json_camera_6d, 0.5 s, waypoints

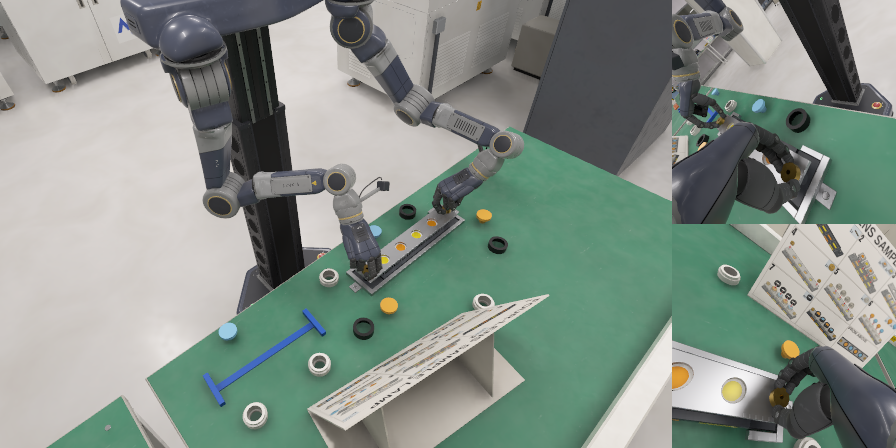R 77 108 1084, 3 69 72, 42 65 -64, 17, tips 12 31 124, 24 63 125, 6 63 125, -10 43 55, -22 42 51. L 313 -46 1224, 3 70 72, 99 -13 9, 17, tips 18 -30 124, 24 -64 125, 6 -60 124, -10 -43 56, -22 -41 51. Base. Camera 906, -3 -69 -72
{"right": {"position": [0.077, 0.108, 1.084], "rotation": [0.907, -0.325, 0.269, 0.420, 0.646, -0.638], "gripper": 0.017, "thumb": [0.012, 0.031, 0.124], "index": [0.024, 0.063, 0.125], "middle": [0.006, 0.063, 0.125], "ring": [-0.010, 0.043, 0.055], "little": [-0.022, 0.042, 0.051]}, "left": {"position": [0.313, -0.046, 1.224], "rotation": [-0.159, -0.706, 0.690, 0.987, -0.133, 0.091], "gripper": 0.017, "thumb": [0.018, -0.030, 0.124], "index": [0.024, -0.064, 0.125], "middle": [0.006, -0.060, 0.124], "ring": [-0.010, -0.043, 0.056], "little": [-0.022, -0.041, 0.051]}, "base": [0.000, 0.000, 0.000]}

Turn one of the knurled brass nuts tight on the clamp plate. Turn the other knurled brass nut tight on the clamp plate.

{"right": {"position": [0.077, 0.109, 1.083], "rotation": [0.992, -0.108, 0.060, 0.119, 0.713, -0.691], "gripper": 0.003, "thumb": [0.024, 0.055, 0.115], "index": [0.022, 0.052, 0.121], "middle": [0.006, 0.053, 0.120], "ring": [-0.010, 0.043, 0.055], "little": [-0.021, 0.042, 0.051]}, "left": {"position": [0.312, -0.047, 1.224], "rotation": [0.146, -0.714, 0.685, 0.989, 0.086, -0.121], "gripper": 0.002, "thumb": [0.014, -0.055, 0.115], "index": [0.022, -0.050, 0.121], "middle": [0.006, -0.054, 0.122], "ring": [-0.010, -0.043, 0.056], "little": [-0.021, -0.041, 0.051]}, "base": [0.000, 0.000, 0.000]}
